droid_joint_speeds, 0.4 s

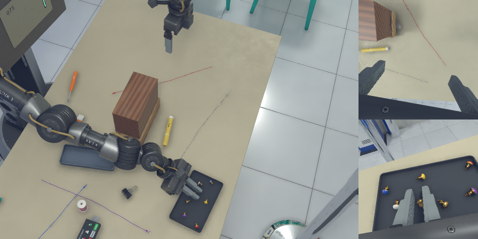R joints 65 4 -42 26 -17 -31 -132, 881 -186 21, 78 6 -62, 7 -100 0, 15. L joints 128 6 -130 68 -74 48 145, 611 166 289, 0 0 -100, 0 100 0, 110. Torso joints 625. Camera 1050 -713 1388, -22 47 -86, 88 47 3

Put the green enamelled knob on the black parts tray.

[-0.08, 0.18, -0.01, 0.56, -0.07, -0.26, 0.14, 0.86, 0.00, 0.00, 0.00, 0.00, 0.00, 0.00, 0.00, 0.00, 0.000]
